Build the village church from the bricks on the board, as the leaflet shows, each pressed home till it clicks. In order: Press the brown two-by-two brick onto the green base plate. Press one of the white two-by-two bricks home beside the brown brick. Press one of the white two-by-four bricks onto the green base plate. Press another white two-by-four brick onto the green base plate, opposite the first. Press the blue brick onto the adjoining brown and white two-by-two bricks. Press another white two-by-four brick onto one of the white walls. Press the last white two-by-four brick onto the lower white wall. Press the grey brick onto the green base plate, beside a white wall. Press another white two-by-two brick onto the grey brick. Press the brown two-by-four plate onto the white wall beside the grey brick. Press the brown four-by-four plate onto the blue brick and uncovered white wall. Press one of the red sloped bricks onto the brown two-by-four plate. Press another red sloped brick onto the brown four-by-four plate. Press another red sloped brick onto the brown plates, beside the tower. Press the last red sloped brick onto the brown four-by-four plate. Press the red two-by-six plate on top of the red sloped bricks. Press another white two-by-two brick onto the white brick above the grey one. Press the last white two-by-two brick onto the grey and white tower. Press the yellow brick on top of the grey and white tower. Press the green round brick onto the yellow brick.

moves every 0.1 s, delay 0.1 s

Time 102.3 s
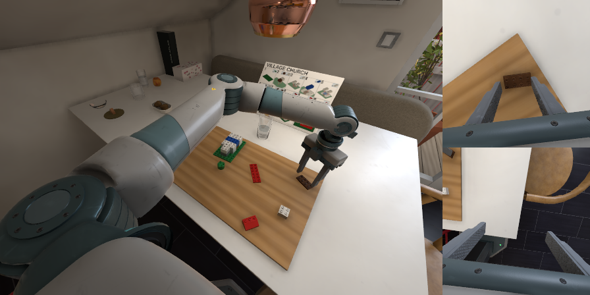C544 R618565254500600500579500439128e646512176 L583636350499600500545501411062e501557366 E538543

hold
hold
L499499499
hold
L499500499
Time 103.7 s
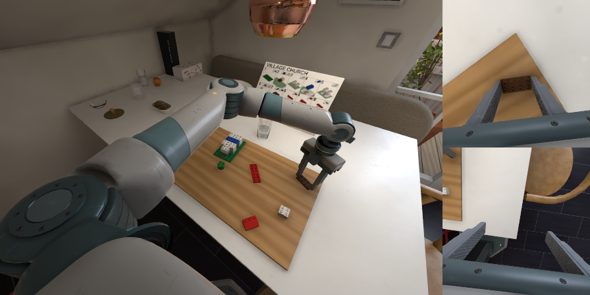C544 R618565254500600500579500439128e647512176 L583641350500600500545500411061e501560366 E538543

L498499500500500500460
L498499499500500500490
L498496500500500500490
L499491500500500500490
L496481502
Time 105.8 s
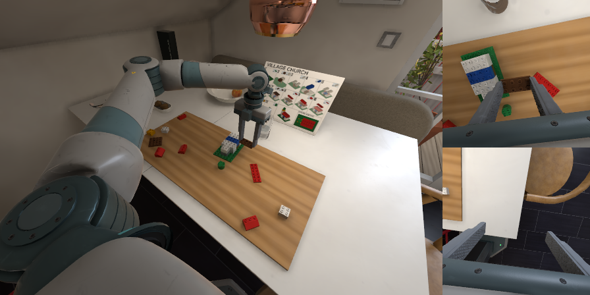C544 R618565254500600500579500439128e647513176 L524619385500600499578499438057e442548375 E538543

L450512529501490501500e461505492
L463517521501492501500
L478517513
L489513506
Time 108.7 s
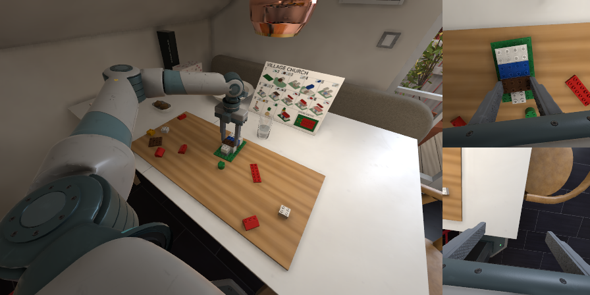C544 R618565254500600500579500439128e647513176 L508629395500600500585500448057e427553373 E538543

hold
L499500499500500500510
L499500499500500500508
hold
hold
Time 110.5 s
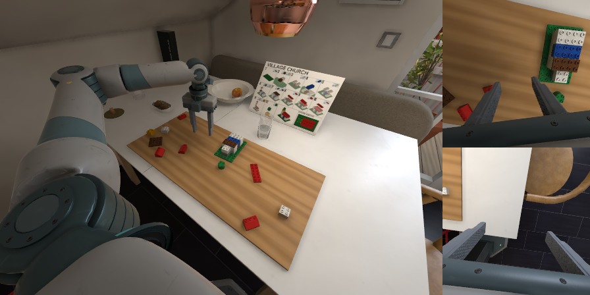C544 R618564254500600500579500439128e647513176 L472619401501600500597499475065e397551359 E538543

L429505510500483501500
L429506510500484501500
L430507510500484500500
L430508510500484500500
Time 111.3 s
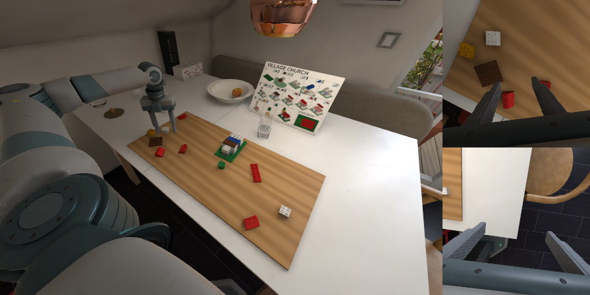C544 R618564254500600500579500439128e648513176 L431624407500600500600500508065e377554342 E538543

L453526506500489500500
L467530504501492500500
L481527502
L491520500
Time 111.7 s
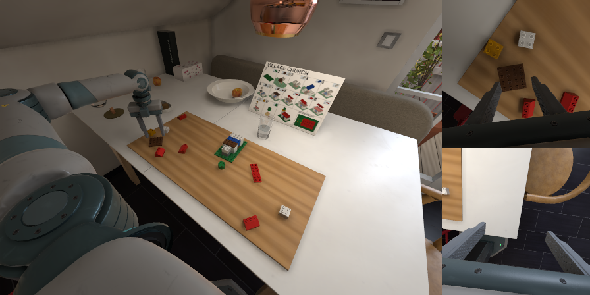C544 R618564254500600500579500439128e648513176 L416634409501600500598500521065e372555337 E538543

L497511499
hold
hold
L500499499
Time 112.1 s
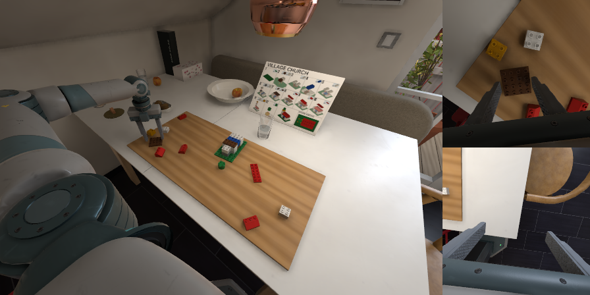C544 R618564254500600500579500439128e648513176 L415637409500600500598500521065e372555336 E538543

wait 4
L501498499
hold
hold
L501502499
L500505499
L499508499
L499508499
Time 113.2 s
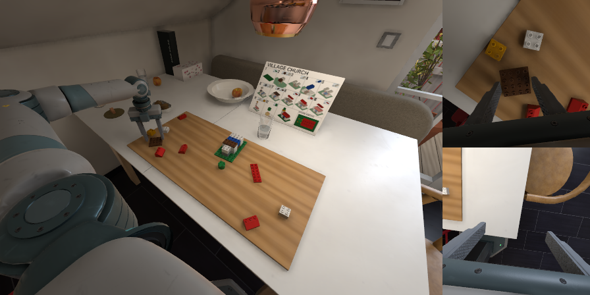C544 R618564254500600500579500439128e648512176 L415638409500600500598500521065e372556337 E538543

L500506499
hold
hold
hold
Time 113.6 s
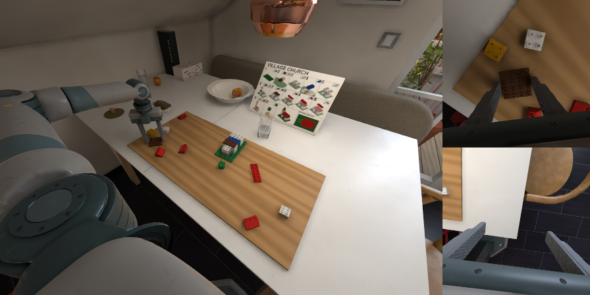C544 R618564254500600500579500439128e648512176 L415640409500600500598500521065e373556337 E538543

L500499498500500500460
L500499499500500500460
L500498499500500500460
L499498499500500500490
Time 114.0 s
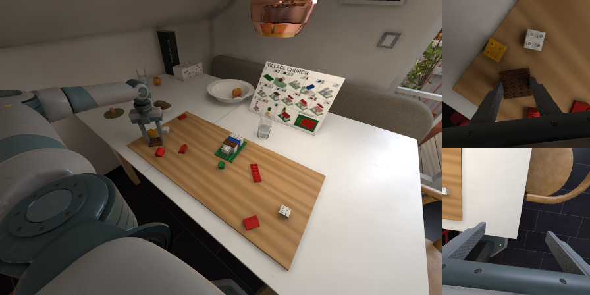C544 R618564254500600500579500439128e648513176 L415640409500600500598500521056e373556337 E538543

L500498499500500500490
L500493499500500500490
L501485499
L504471499500501500500
L510460498500502500500
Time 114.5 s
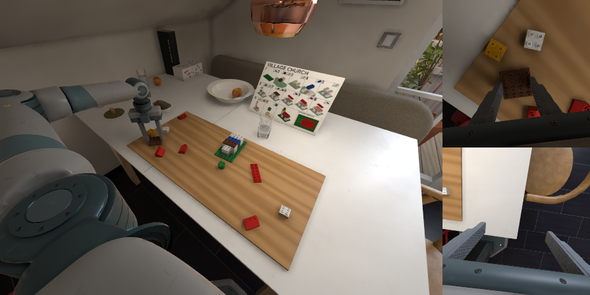C544 R618564254500600500579500439128e648513176 L415638409500600500598500521057e373556337 E538543

L524456497500505501500
L540458497500509501500
L556467497500513500500
L567476496500515500500e528495530
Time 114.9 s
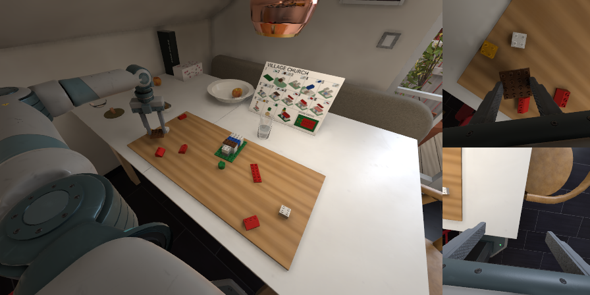C544 R618564254500600500579500439128e648513176 L423625409500600500599500515057e374555338 E538543

Re500498501 L572483495500516500500e533492533
L575486495500516500500
L575488495500516500500
L576489495500517500500
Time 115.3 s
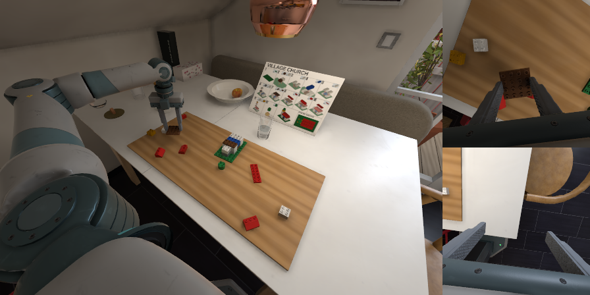C544 R618565254500600500579500439128e647513176 L448620408499600500600501496057e386553350 E538543

L576491495500517499500
L576492496500517499500
L576494496500517499500e555492533
L576495495500517500500e557493531
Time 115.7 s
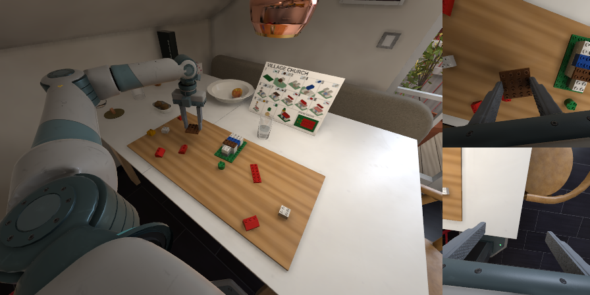C544 R618565254500600500579500439128e647512176 L472618407500600500597500478057e401551361 E538543

L576497495500516500500e560493529
L576498495500516500500e562493526
L576500495500516499500
L573502496500516499500
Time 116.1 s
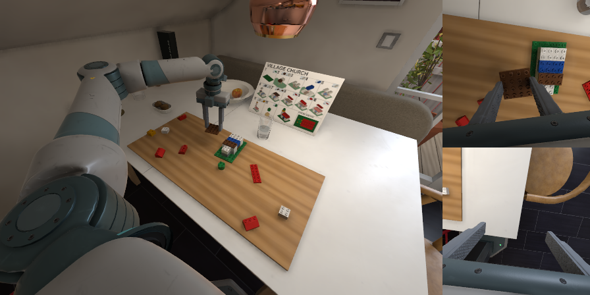C544 R618565254500600500579500439128e647513176 L496618406499600499592500461057e419548370 E538543

L563510496501514499500
L550518496501511499500
L531521497501507499500
L516519499
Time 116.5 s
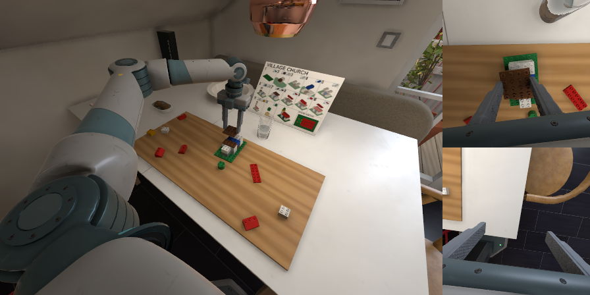C544 R618565254500600500579500439128e647512175 L513622406500600500586500449057e434550374 E538543

L506512499
hold
hold
hold
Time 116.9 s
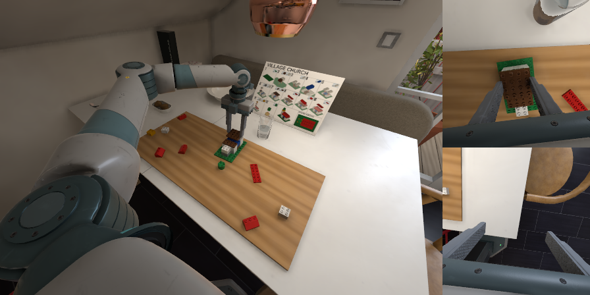C544 R618565254500600500579500439128e647512175 L515625406500600500585500448057e435551374 E538543

hold
hold
hold
L498499500
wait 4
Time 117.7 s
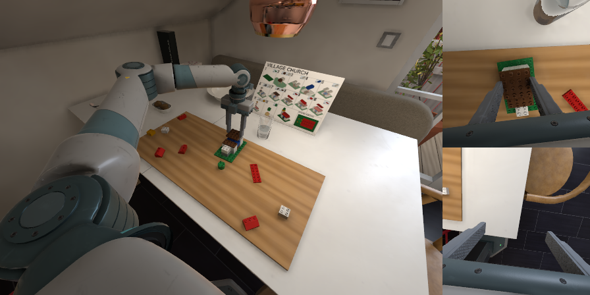C544 R618565254500600500579500439128e647512175 L514625406500600500585500448057e435551374 E538543

L500502498
L500504497
L500506496
L500507497
L500506498
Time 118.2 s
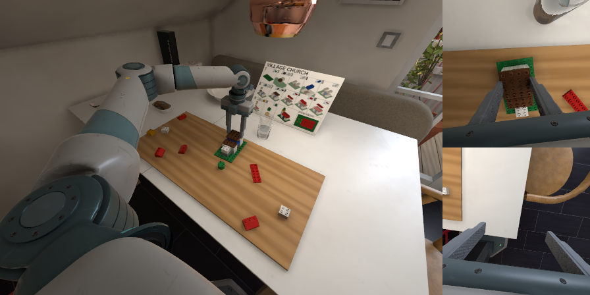C544 R618565254500600500579500439128e647512175 L515626405500600500585500448057e435552374 E538543

hold
L500503499
L500502499
L499503499
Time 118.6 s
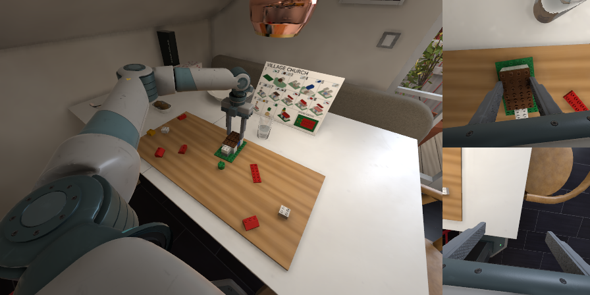C544 R618565254500600500579500439128e647512175 L515628405500600500585500448057e435553375 E538543

L499506499
L499518499
L499528499
L499531499e505511501
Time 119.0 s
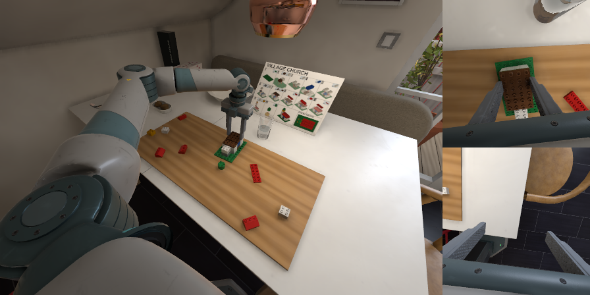C544 R618565254500600500579500439128e647513177 L515629406501600501585500448057e436554376 E538543

L499529499
L499518499
L499507499
L498504499
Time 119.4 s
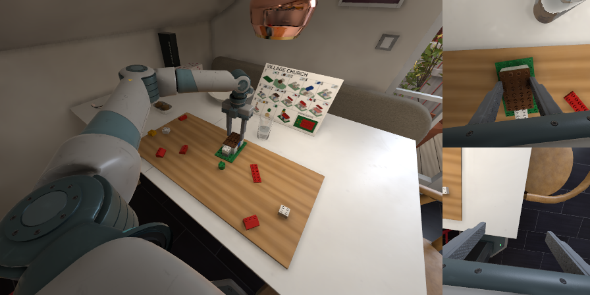C544 R618566255500600500579500439128e648513178 L515629407500600501585500448057e437554376 E538543

hold
L499503499
L499503499500500500500
hold
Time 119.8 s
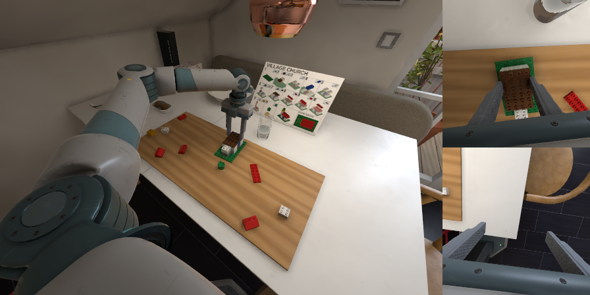C544 R618565254500600500579500439128e647513176 L515629405500600500585500448057e436553375 E538543

hold
L499517499
L499529499
L499532499
L499529499
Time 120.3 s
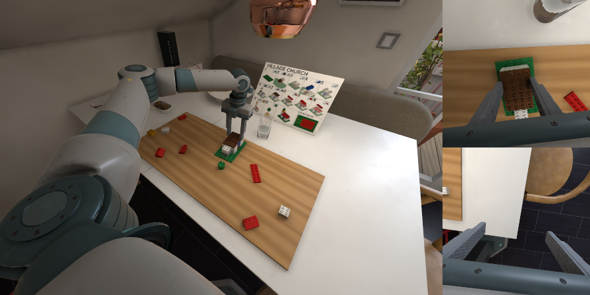C544 R618565254500600500579500439128e647513177 L515630406500600501585500448057e436554376 E538543

L498515499
L498503499
L498500499
hold
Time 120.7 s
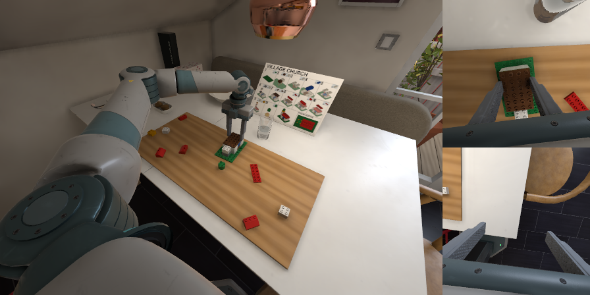C544 R618565255500600500579500439128e647513177 L515630406500600500585500448057e436554376 E538543

hold
hold
hold
hold
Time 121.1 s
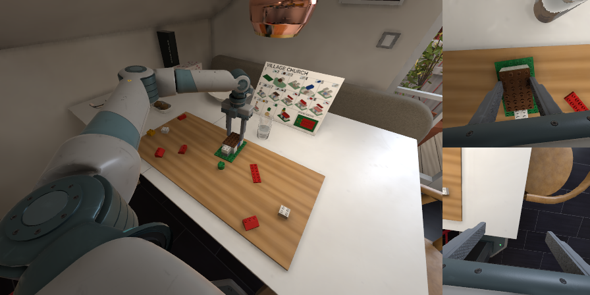C544 R618565254500600500579500439128e647512176 L515630405500600500585500448057e435554375 E538543

L499500498500500500510
L499500499500500500508
hold
hold
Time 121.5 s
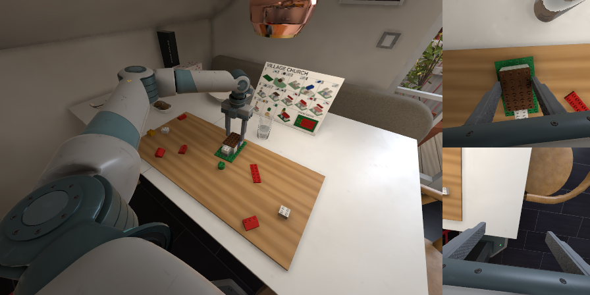C544 R618565254500600500579500439128e647513175 L515630405500600500585500448065e435554375 E538543

L500498499
L500494499e503494500
L499488500500499500500
L493477505501496500500
L485469511501492499500
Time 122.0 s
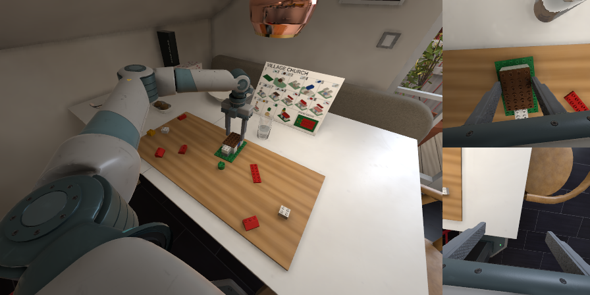C544 R618565254500600500579500439128e647512175 L515628405500600500586500448065e435552374 E538543

L472471521502486499500
L460478531503480498500
L452488538504476498500
L447494543505473499500e471499492
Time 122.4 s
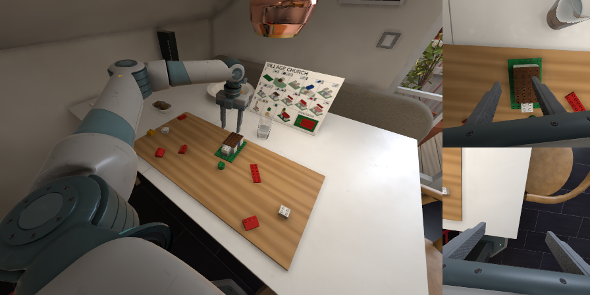C544 R618565254500600500579500439128e647512176 L508621410501600502591500459065e430550373 E538543

L445498544505472499500e473500492
L444500545505471500497e478500493
L444501544506471500500e481502494
L444503544506471500500e483502494
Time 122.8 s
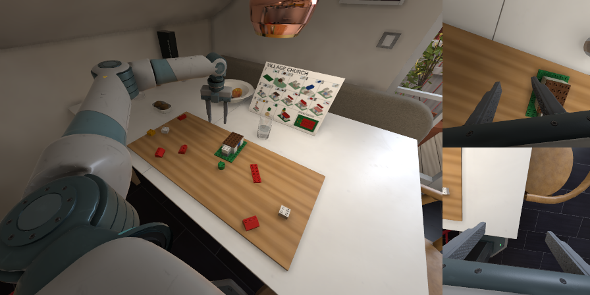C544 R618565254500600500579500439128e647512175 L491619424501600507599500487062e421549370 E538543

L444504544506472501500
L443505544506472501500
L444506544506472501500
L443508544506472502500
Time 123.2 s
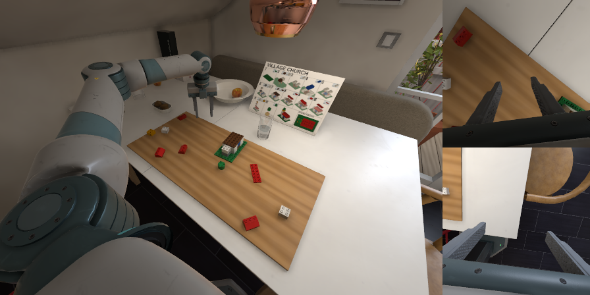C544 R618565254500600500579500439128e647512175 L474620438498599512598500518062e416550369 E538543

L443508543505472502500
L443509543505472503500e514503505
L445511541505473503500
L447513540505474503500
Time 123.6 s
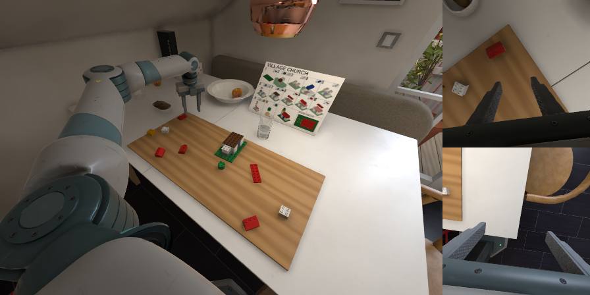C544 R618565254500600500579500439128e647512175 L456623451492599515588500547062e416552369 E538543

L455518533504478503500
L465522526504482503500
L479522515
L489517508
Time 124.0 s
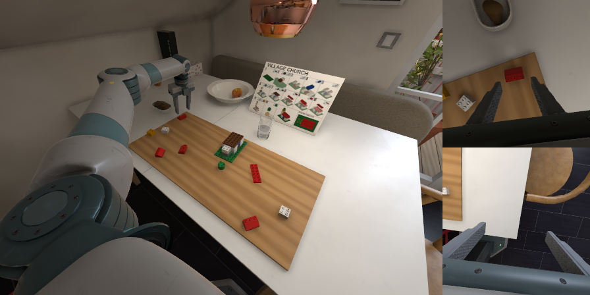C544 R618565254500600500579500439128e647512175 L439630463484597516572500570062e425556372 E538543

L496510502501498501500
L498504500
hold
hold
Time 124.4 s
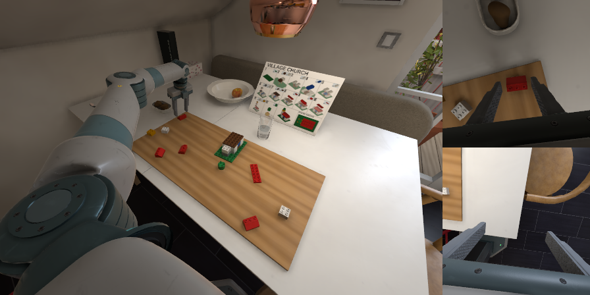C544 R618565254500600500579500439128e647512175 L438634465483597516570500572062e426558372 E538543

hold
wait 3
L501498498
hold
hold
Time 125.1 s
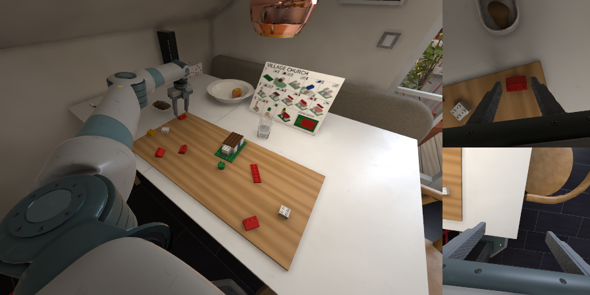C544 R618565254500600500579500439128e647512175 L438634465483597516570500572062e427558372 E538543

hold
L500501498
L499505498
L499510498
L499514498
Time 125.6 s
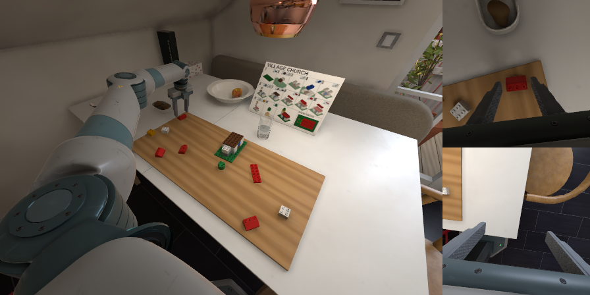C544 R618565254500600500579500439128e647512175 L438635465483597516570500572062e426558372 E538543

L500514498
L500511498
hold
L500502499
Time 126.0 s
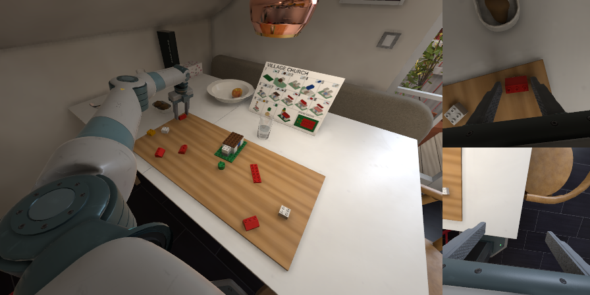C544 R618565254500600500579500439128e647512175 L438640465483597516570500572062e427560372 E538543

hold
L500499498500500500460
L500499498500500500460
L499498498500500500460
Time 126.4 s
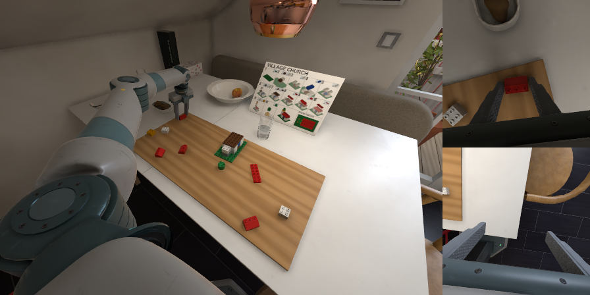C544 R618565254500600500579500439128e647512175 L438640465483597516570500572047e427561372 E538543

L499498499500500500490
L500497499500500500490
L500493499500500500490
L502487497
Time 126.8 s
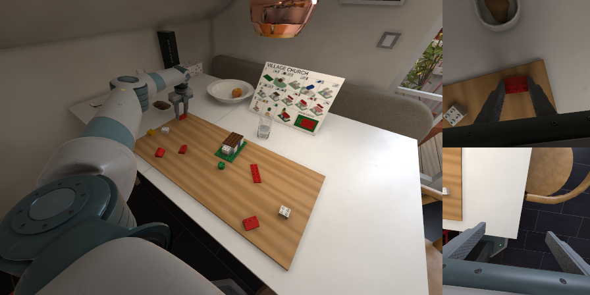C544 R618565254500600500579500439128e647512175 L438640465483597516570501572046e427561372 E538543

L506476492
L513467486501499500500
L524464475500498500500e480479495
L533467465500497500500e481479494
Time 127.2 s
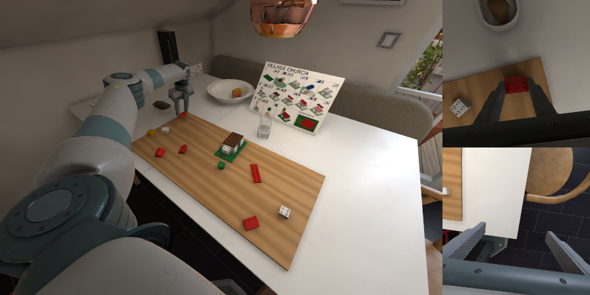C544 R618565254500600500579500439128e647512175 L441632462482597517569500572046e422556371 E538543

L541472457500496500500
L545476452499496500500
L548479450499495500500
L549481450499495499500
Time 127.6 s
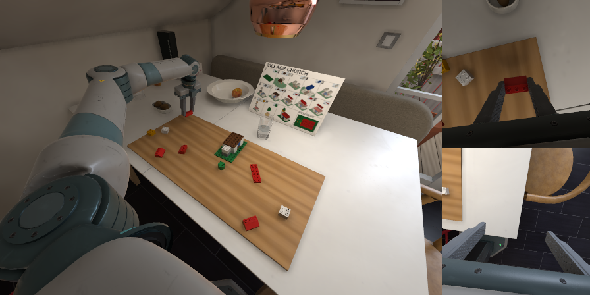C544 R618565254500600500579500439128e647513175 L453625450482597517566500575046e417552369 E538543

L549483450499495499500
L549484450499495499500e507491502
L550486449499495500500
L550489449499495500500
